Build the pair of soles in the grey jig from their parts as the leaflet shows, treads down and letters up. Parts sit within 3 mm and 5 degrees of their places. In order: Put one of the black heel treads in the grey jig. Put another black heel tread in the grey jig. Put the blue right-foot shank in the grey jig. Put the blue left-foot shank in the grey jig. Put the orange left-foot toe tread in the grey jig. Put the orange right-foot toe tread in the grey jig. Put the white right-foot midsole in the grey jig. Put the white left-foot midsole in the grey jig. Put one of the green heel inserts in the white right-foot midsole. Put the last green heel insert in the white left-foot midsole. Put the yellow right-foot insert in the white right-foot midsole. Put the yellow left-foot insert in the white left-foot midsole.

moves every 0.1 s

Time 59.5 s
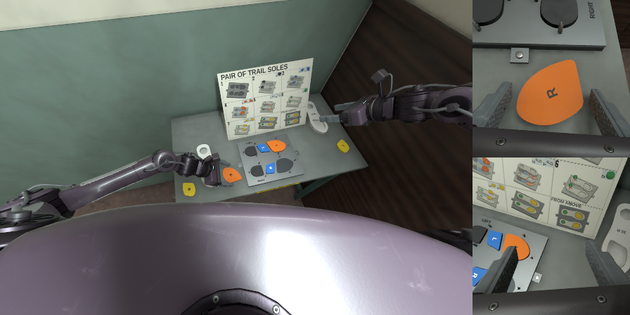C563 R583605351457572555579500561076e631546240 L494662314568572511516501401086e388590263

R480508491499493499500 L499489499
R469512487498490498500 L499483499
R462516484498488497500 L499478500
R457518482498486497500 L494474503500499500500
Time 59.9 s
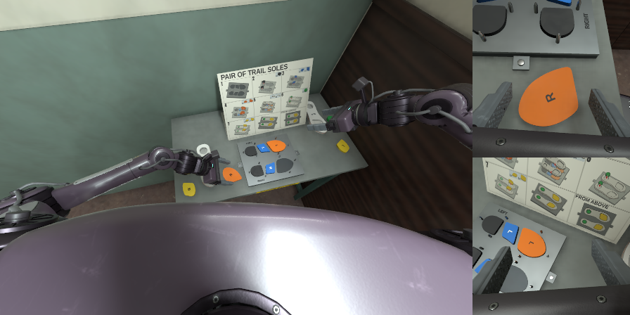C563 R571611346452574547570500572090e630553243 L494655314568572512516501401086e386587263

R455519481497485497500 L487474507500496500500
R454519480497485497500 L478479513500492499500
R454519480498484497500 L468484519500489499500
R455519481498484497500 L463487522500487500500
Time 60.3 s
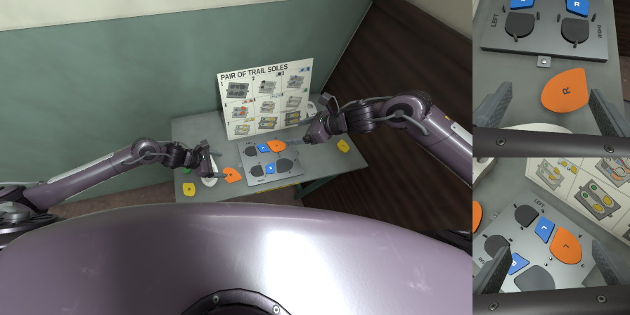C563 R551620338446578532551500586090e626566252 L484646320567572519527501404086e380579261

R455520481498485496500 L462489523500486500500
R456520481499485496500 L461490522500485499500
R456519481499485497500 L460491519500484500500
R457519481499486497500 L459490517500483500500
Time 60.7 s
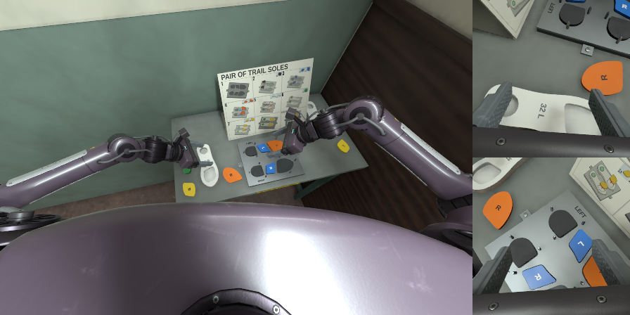C563 R532629330445582517530500595090e619577263 L468641329561572533548500412086e374569255

R457519481499485496500 L458489515500481500500
R457519481499485496500 L457488512500480500500
R457519481500485496500e472512529 L457488508500479500500
R458519481500486496500e471509528 L458487503501478500500
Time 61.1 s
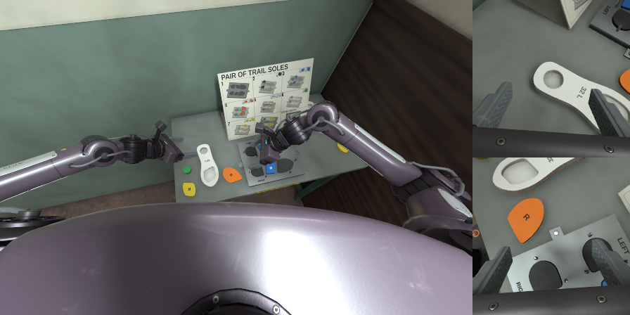C563 R512638322447585504507500600090e607585275 L449637335548572550572499431086e370553249

R458519481500486497500e469506529 L460487498501477500500
R459521481500486497500e468503528 L463487492500477500500
R463522483501487496500 L466487487500478500500
R473520487501490497500 L472488485500481500500
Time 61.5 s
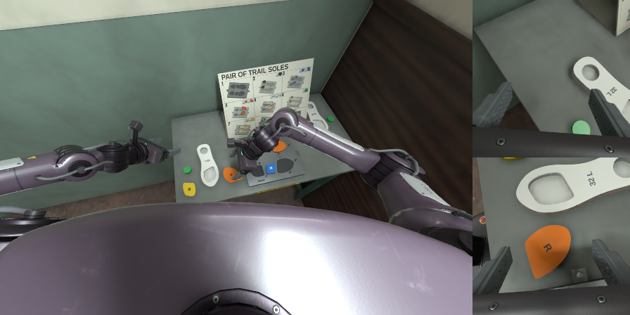C563 R494647315453588493486500599090e593588286 L432631333529572563591499459086e370533246

R484519491500494499500 L479490484500484500500
R494514496500497500500 L487492487501488500500
R500509498 L492495490500492500500
R501504499 L496498494
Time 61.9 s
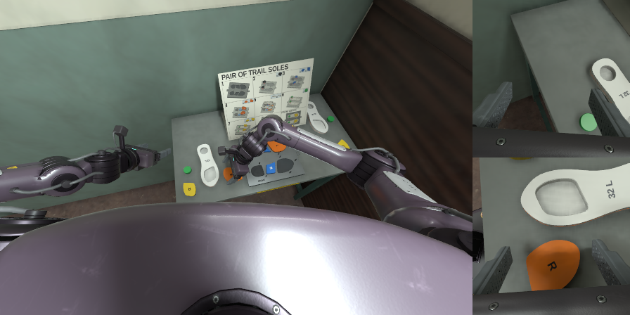C563 R490654313454588491479500598090e588590288 L424628328516572568597499478086e372524244

hold
hold
hold
hold
